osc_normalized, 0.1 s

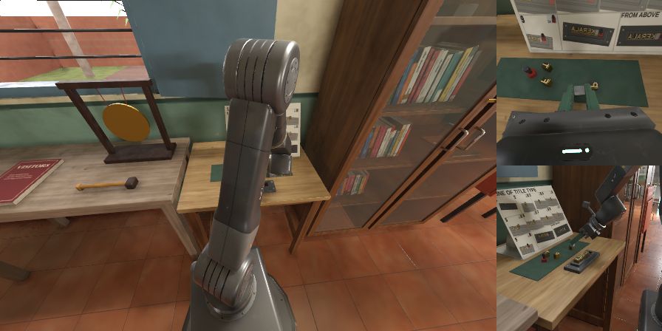R 481 -248 60, 72 0 -69, 0 -100 0, 20. Camera -88 -22 619, 72 -18 -67, -25 -97 0

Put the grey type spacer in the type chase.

[-0.036, 0.006, 0.034, 0.000, 0.000, 0.143, 0.74]
